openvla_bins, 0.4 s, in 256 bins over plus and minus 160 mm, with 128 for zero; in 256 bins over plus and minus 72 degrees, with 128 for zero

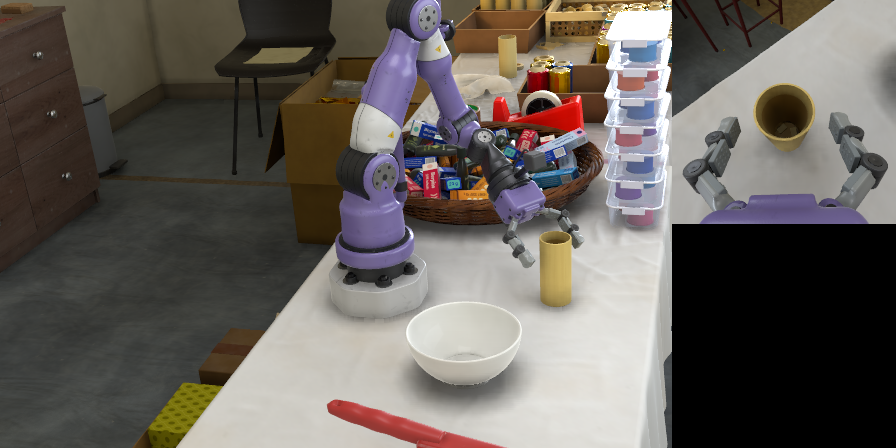R 319 45 1380, 46 79 -40, -86 29 -42, 82. Camera 722, -10 -90 -42

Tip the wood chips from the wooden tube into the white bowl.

130 135 128 125 128 127 130
